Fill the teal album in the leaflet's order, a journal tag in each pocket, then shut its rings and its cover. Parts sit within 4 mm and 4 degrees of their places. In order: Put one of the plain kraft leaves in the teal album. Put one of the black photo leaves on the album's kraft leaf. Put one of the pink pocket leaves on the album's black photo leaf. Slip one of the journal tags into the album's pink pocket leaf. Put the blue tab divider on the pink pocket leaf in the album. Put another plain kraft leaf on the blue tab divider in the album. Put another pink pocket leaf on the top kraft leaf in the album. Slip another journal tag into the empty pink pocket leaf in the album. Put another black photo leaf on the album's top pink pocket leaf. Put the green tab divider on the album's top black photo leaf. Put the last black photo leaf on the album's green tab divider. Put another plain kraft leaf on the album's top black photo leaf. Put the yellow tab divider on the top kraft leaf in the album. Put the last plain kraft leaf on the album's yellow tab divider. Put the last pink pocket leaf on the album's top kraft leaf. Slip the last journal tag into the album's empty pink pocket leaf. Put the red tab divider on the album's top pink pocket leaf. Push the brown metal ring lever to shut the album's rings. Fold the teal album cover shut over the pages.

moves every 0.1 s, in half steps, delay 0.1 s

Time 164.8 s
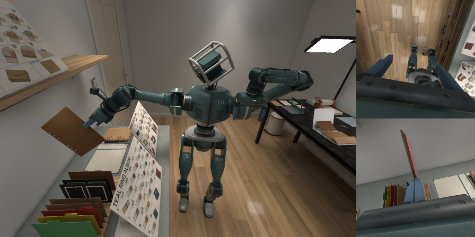C529 R406594396419558495495501600000e431585469 L589599421499600499401499510110e658557449

hold
hold
B496499495
B487496483
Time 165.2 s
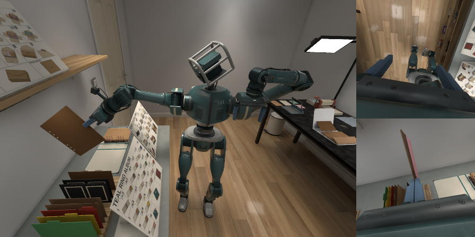C529 R405594397418558495495501600000e431585470 L588599421499600500401499511110e657557449

B475492465
B464489449
B457488440
B454488437
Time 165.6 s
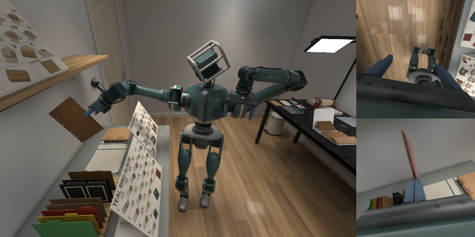C529 R389595434419558506508501600000e425585502 L574599432499600500403500524110e647557450

B456488440
R504498498 B464490449
B475493463
B487496481
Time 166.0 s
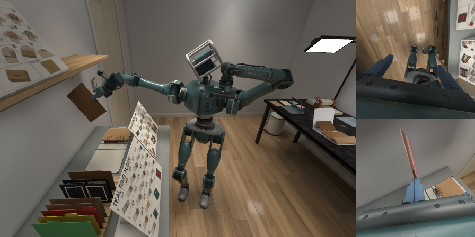C529 R379594478420558518523502597000e425585539 L561598447499600499408500539110e636557453

B493497490
B489492481
B478484462
B467478446
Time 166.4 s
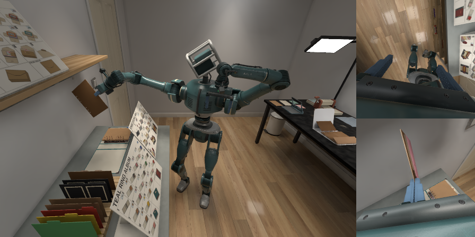C529 R375594493422557524530501595000e424585554 L555599451499600500411499545110e629557455

B461475438
B460474437
B463476441
B470480452
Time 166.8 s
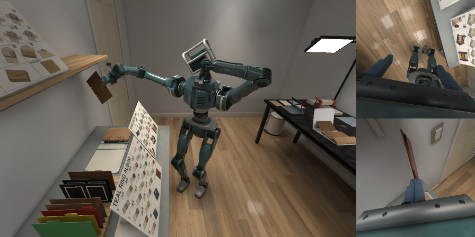C529 R368595549427558538547501588000e428585597 L537598474499600500420500561110e611557462

B480486467
B491494485
hold
hold
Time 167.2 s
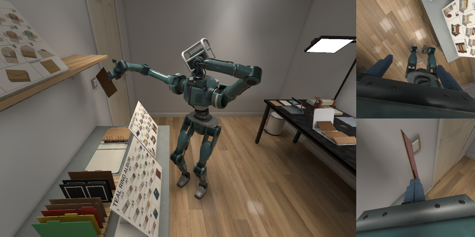C529 R368594567430558542552501585000e431585612 L532598482499600500424500565110e605557466

hold
hold
hold
hold
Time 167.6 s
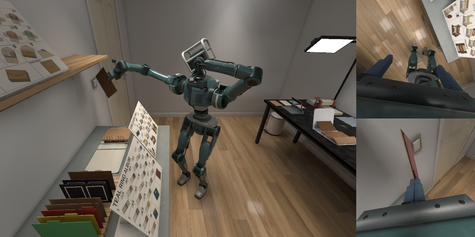C529 R368594566430558542552501585000e430585611 L532598482499600500424500565110e605557465

hold
hold
E501500
E515499
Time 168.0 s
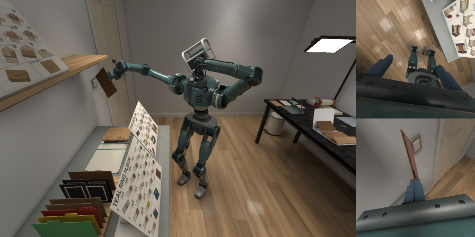C529 R368594566430558542552501585000e430585611 L532599482499600500424499565110e605557465

E543499
E577498
E608498
E628497
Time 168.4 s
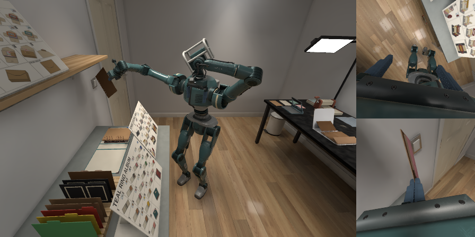C529 R368594566430558542552501585000e430585611 L532599482499600500424499565110e605557465

E634497
E623497
E596498
E560499
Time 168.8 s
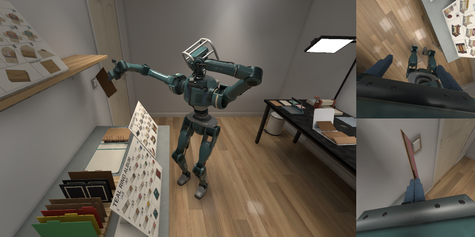C529 R368594566430558542552501585000e430585611 L532599482499600500424499565110e605557465

hold
hold
hold
hold
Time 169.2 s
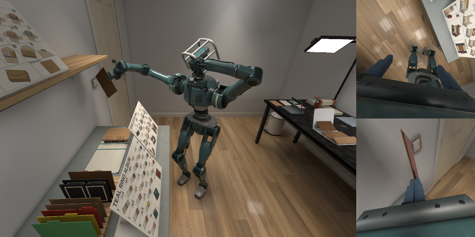C529 R368594566430558542552501585000e430585611 L532599482499600500424499565110e605557465

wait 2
R501506498490502501500
R502516497479506504500
R501528494464510506500
R502536489449514507500
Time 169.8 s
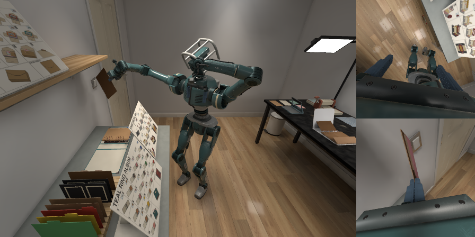C529 R368597565430561538554511583000e430587613 L532599482499600500424499565110e605557465

R503540488440516507500
R504542486436518506500
R504544486436522502500
R504544486437522497500
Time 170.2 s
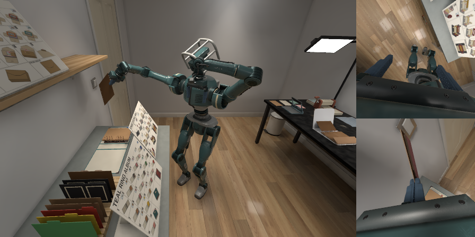C529 R369606563431570516562547562000e431594621 L532599482499600500424499565110e605557465

R504542486438522496500
R505542487440524492500
R505542487437526489500
R505542487439524485500
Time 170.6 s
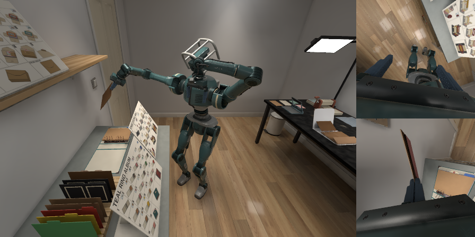C529 R370615559435576494573564523000e433601629 L532599482499600500424499565110e605557465

R505540487441524482500
R507540488443526478500
R507540488444526474500
R508540486445524472500
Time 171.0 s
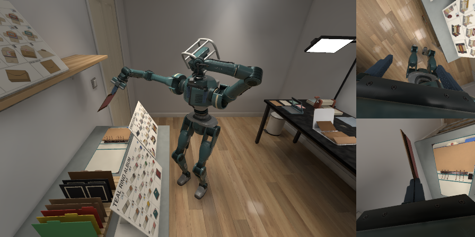C529 R371624557444577471583553482000e437606637 L532599482499600500424499565110e605557465

R505540487447524469500
R507540488449524465500
R507538488451524462500
R510538487452522460500
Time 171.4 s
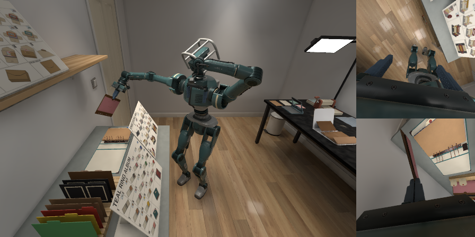C529 R373632554456574449586518451000e440609642 L532599482499600500424499565110e605557465

R510538487454522456500
R509538489457520454500
R509542489458518452500
R509550489460518449500
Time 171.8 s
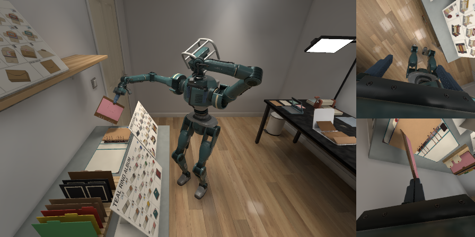C529 R375641551470566431575472440000e442610644 L532599482499600500424499565110e605557465

R509562489464516446500
R510568487465514445500
R511572490467512441500
R510570492470510441500
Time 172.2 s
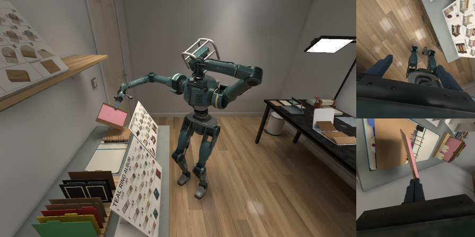C529 R376655549487555417548430446000e440611641 L532599482499600500424499565110e605557465

R510566492473508443500e472508458
R508560491476506446500e469508454
R504546493482506459500e476514458
R501528494487504474500
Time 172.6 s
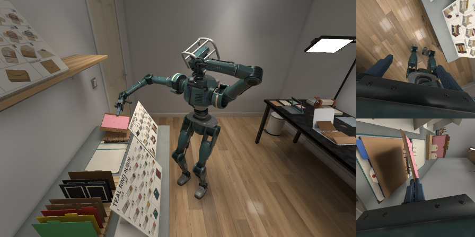C529 R378669547502541409511409460000e434614632 L532599482499600500424499565110e605557465

R504514498494502487500
hold
R500498500
hold
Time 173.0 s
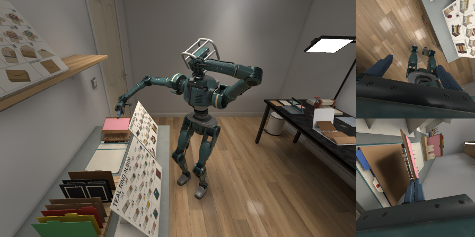C529 R378672547504537407503407463000e433615630 L532598482499600500424499565110e605557465

hold
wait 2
R501498498499500497500
hold
R498500499500500500500
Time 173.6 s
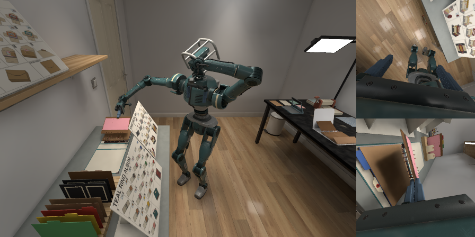C529 R378672546505537407502407463000e433615630 L532599482499600500424499565110e605557465

hold
R500500500
R501502498
R501506498
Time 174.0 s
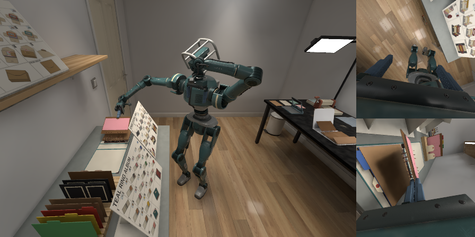C529 R378672546504537407502407463000e433615630 L532599482499600500424499565110e605557465

R500514496
R500520493
R501522494
R501520494
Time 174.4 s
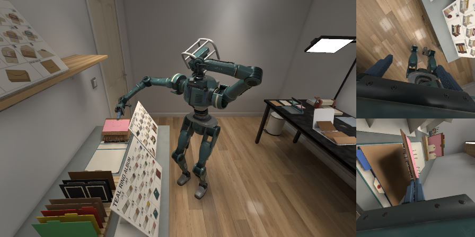C529 R378676545505537407502407463000e432616628 L532599482499600500424499565110e605557465

R500520496
R499520497
R501524498
R500526500
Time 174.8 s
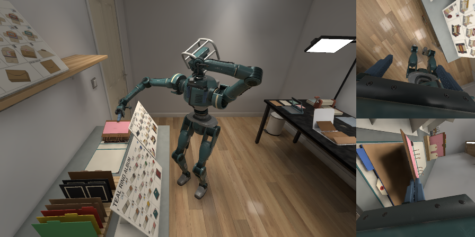C529 R378680544504537407502407463000e431618625 L532599482499600500424499565110e605557465

R500526500
R500518500
R499510502
R500504500
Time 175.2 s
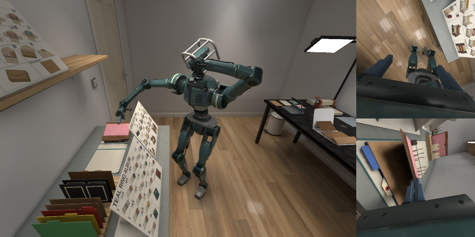C529 R378684544504537407502407463000e431620623 L532599482499600500424499565110e605557465

hold
hold
hold
R500500500500500500512
hold
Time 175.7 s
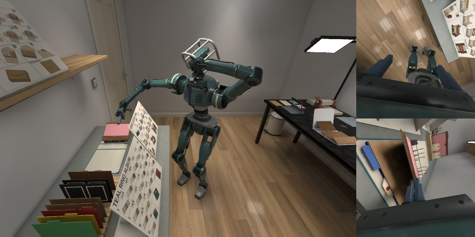C529 R378685544504537407502407463001e431621623 L532599482499600500424499565110e605557465

hold
hold
R501504503
R501512503504500500500
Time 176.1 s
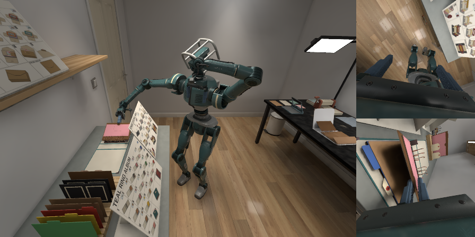C529 R378685544504537407502407463012e431621623 L532599482499600500424499565110e605557465

R499522506509500501500
R499534509511500502500
R500536519512500500500
R499526530509500501500
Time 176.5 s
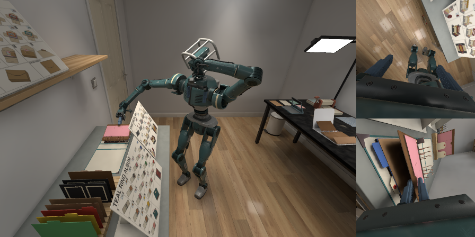C529 R378691547504544410503410456012e430622622 L532599482499600500424499565110e605557465

R497508537506500501500
R497488540
R500464532
R500440519501502498500
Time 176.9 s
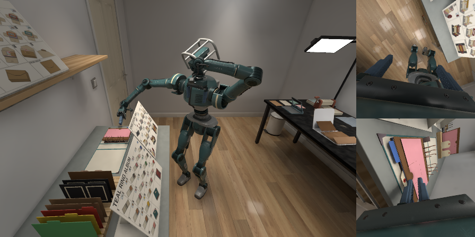C529 R378689555504546411503411454012e432619627 L532599482499600500424499565110e605557465

R498426499501504494500
R495426476504508486500
R493432449504516477500
R490438427508524467500e492476486
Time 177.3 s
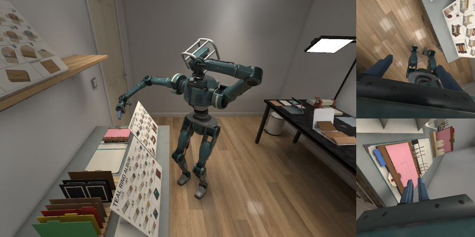C529 R377674550502548412491413452012e434614632 L532599482499600500424500565110e605557465

R489442417508528463500e483474469 Le501496498
R490448415508528463500
R492458430505524468500
R494470450504518477500
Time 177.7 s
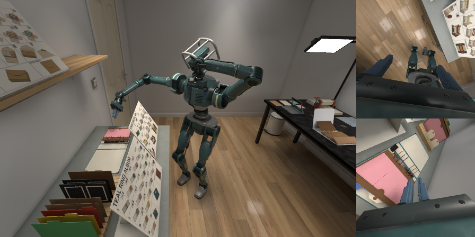C529 R375662533499552415460422452012e431609625 L532599481499600500424499565110e605557465

R497484473504510486500
R498492487
hold
hold
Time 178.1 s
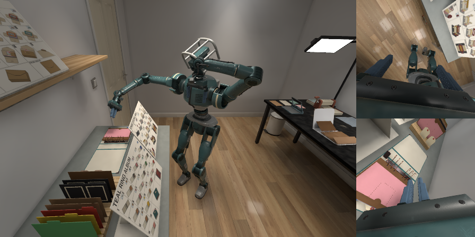C529 R374660529498554416453425453012e430607623 L532599482499600500424499565110e605557465

hold
B503502503
B510508512
B520516524
B530524535
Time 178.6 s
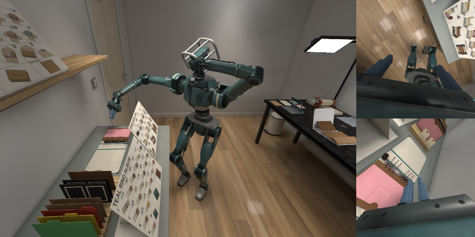C529 R376660519501553415455425452012e428607613 L535598477499600499422500563110e608557462

B537530543
B541533548
B541533549
B537530545
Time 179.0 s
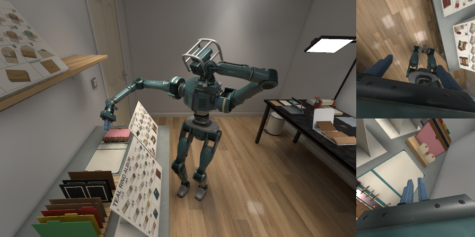C529 R384660472513554417462425446012e422607573 L548599452499600500414499551110e622557449

B531525538
B523518528
B513510516
hold
